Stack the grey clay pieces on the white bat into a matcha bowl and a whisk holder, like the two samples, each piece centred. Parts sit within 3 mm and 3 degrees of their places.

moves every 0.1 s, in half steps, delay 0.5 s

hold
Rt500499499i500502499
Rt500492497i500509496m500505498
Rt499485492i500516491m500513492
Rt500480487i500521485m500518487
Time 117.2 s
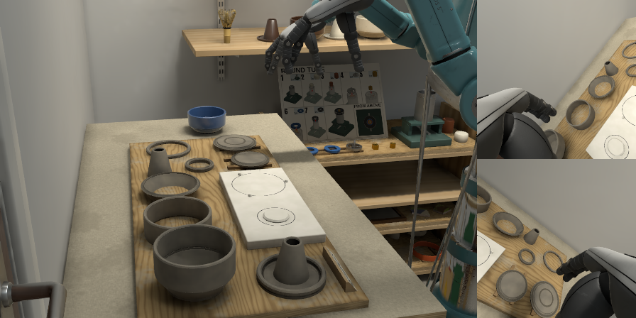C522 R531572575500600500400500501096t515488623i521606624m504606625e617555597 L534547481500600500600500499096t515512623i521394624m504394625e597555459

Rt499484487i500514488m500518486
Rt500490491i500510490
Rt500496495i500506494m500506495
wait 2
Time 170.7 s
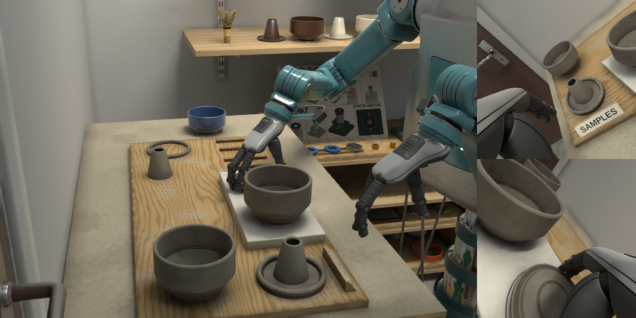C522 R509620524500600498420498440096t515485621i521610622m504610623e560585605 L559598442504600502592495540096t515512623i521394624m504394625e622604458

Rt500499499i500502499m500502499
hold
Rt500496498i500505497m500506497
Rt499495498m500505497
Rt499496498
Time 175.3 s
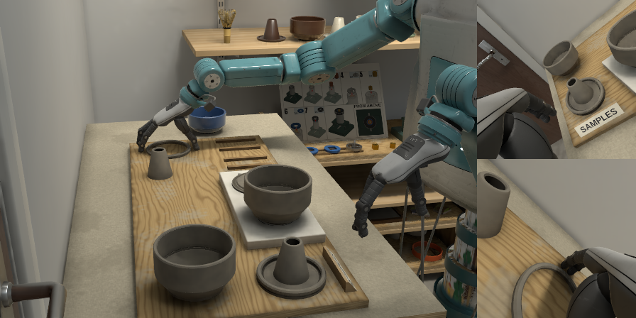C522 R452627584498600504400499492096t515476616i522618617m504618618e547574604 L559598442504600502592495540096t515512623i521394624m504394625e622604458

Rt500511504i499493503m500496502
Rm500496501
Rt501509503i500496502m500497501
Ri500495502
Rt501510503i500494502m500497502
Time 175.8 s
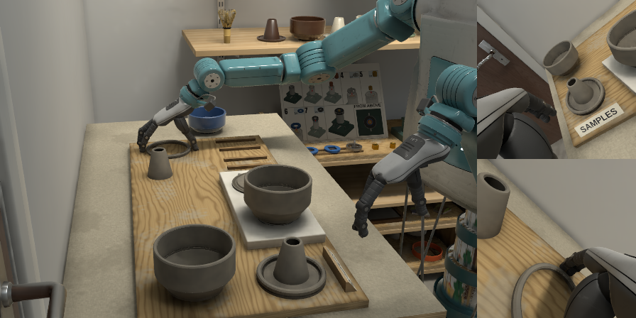C522 R452626584498600504400499492096t515479618i521614619m504617619e547574604 L559598442504600502592495540096t515512623i521394624m504394625e622604458

Rt500510503i500494502
Rt500510503i500493502
Rt500510503m500497502
Rm500497501
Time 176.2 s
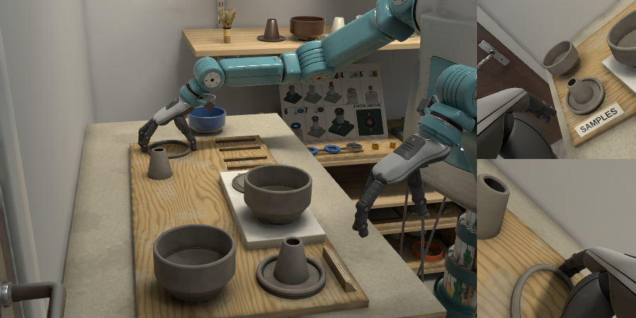C522 R452626584499600504400499492096t515483620i521610621m504613620e547574604 L559598442504600502592495539096t515512623i521394624m504394625e622604458

Rt500511503i500493503
R500506500
R500504500
R500502500i499491503m500496501
hold
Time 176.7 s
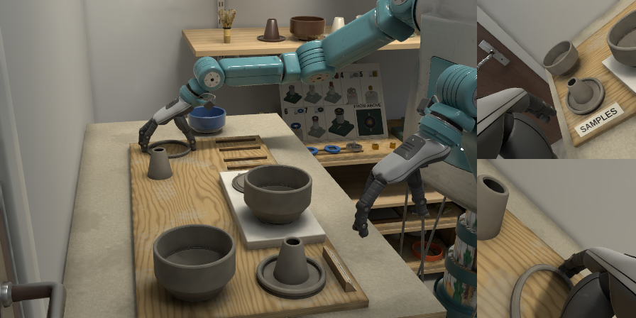C522 R452626584498600504400498492096t515484621i521609621m504612622e547574604 L559598442504600502592495540096t515512623i521394624m504394625e622604458

R500498500
R502496501500494500500
R500490500500488500500
R501484498500486500500i499489503
R504480495499486502500
R509476492500486500500
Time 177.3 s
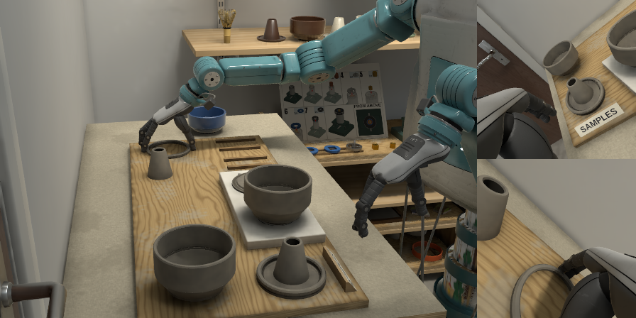C522 R452626584498600504400499492096t514485621i521610622m504611622e547574604 L559598442504600502592495540096t515512623i521394624m504394625e622604458

R517474485500486500500
R529474469500486500500
R544478453500486500500
R560478440498488499500
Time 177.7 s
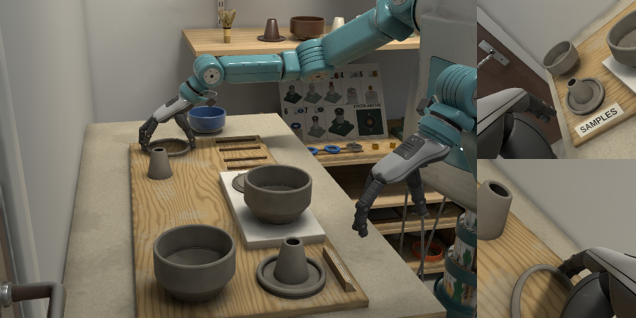C522 R453624584498600504401499485096t515486621i521610622m504611622e547572605 L558598442504600502592495540096t515512623i521394624m504394625e622604458

R569476427498488499500
R577480421500486500500
R580484418500486500500
R580488418498486499500
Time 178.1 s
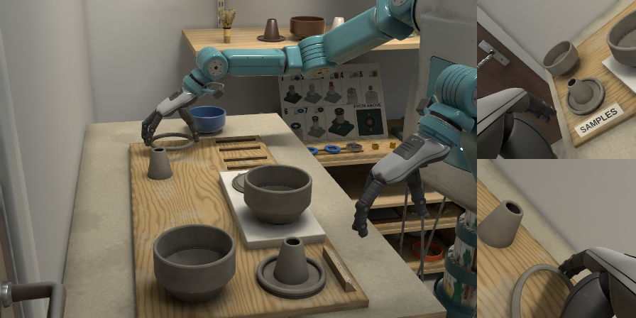C522 R456619580497600504403498475096t515486621i521610622m504611622e549571609 L558598442504600502592495540096t515512623i521394624m504394625e622604458

R578490416498486499500
R580494418500486497500
R580498418500486497500
R580504418498486499500
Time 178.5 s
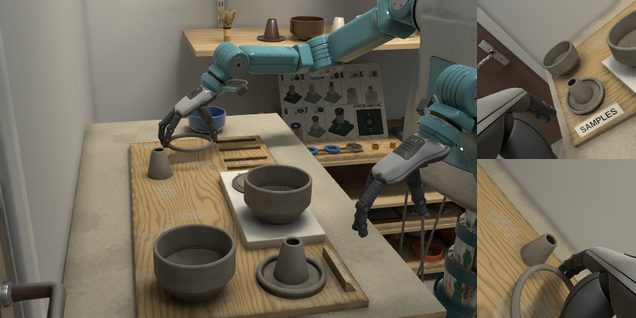C522 R470614565497600503406498466096t515486621i521610622m504611622e554571613 L558598442504600502592495540096t515512623i521394624m504394625e622604458

R576506419500486500500
R568510429500486500500
R558512439500486500500
R542518456500486500500
